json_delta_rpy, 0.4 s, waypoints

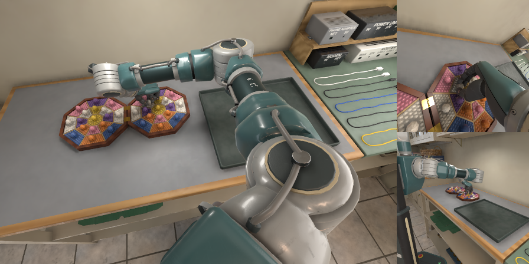R 562 -255 837, 7 -2 -100, 16 -99 3, 8, tips 16 34 125, 24 57 125, 6 58 125, -10 43 56, -22 42 51. Base. Head -46 57. Camera 103 -54 1344, 37 -39 -84, -72 -69 0

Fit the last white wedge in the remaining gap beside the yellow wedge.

{"arm": {"position": {"x": 3.7, "y": 0.9, "z": -5.5}, "rotation": {"roll": -1.9, "pitch": 8.1, "yaw": -0.1}, "grip": 0.00, "thumb": {"thumb_x": -0.1, "thumb_y": 16.4, "thumb_z": -5.5}, "index": {"index_x": -2.0, "index_y": -8.1, "index_z": -3.1}, "middle": {"middle_x": -1.2, "middle_y": -8.9, "middle_z": -4.9}, "ring": {"ring_x": -0.3, "ring_y": -0.6, "ring_z": 0.3}, "little": {"little_x": 0.7, "little_y": -0.8, "little_z": 0.6}}, "base": {"forward": -0.1, "left": 0.0, "turn_left": 0.0}, "head": {"pan": 0.1, "tilt": 0.0}}
